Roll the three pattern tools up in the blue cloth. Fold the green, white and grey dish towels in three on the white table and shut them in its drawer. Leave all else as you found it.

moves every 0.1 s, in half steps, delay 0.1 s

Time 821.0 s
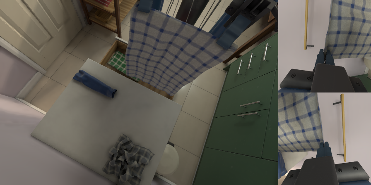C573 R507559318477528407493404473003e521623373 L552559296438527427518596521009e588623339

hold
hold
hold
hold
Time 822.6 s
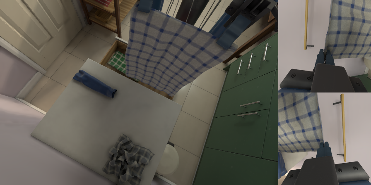C573 R507559318477528407493404473003e521623373 L552559296438527427518596521009e588623339

hold
hold
R498506492 L498506492
R493512481500502500500 L493512481500498500500
R489518470502504499500 L489518470502494499500
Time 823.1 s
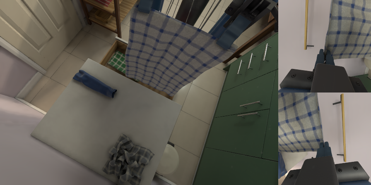C573 R507560317477528407493404473003e521623374 L552559295438527427518596521009e589623339

R487524462503506501500 L487524462502494499500
R485526458503506501500 L485526458502494499500
R485526458502506499500 L487526457502494499500
R486526460502506499500 L485526458502494499500
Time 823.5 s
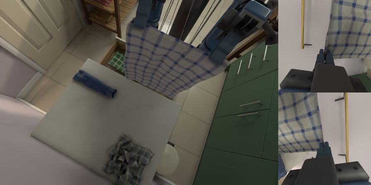C573 R504565309474530408492404472003e523626376 L549565287441529425518596523009e591626340

R487528462500504500500 L486528460501494497500
R486528464500504500500 L489530465501494497500
R487530471502506499500 L490530471502496499500
R491528478 L491528478502496499500
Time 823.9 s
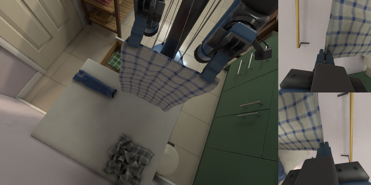C573 R501571300470530410490405471003e524629378 L545571278445531422518595525009e592629342

R494526485503502501500 L494526483
R495526489503502501500 L494526488502498499500
R495528489502502499500 L495528489502498499500
R495528489502502499500 L495528491502498499500
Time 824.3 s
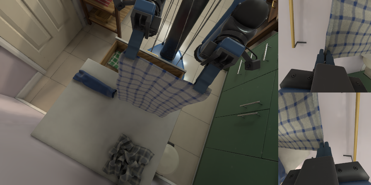C573 R499577296468532411490405470003e525631380 L544577274447532422518595527009e594632344

R495526489502504499500 L495526489502498499500
R495522491 L495522491502498499500
R497516495502502499500 L497516495
hold
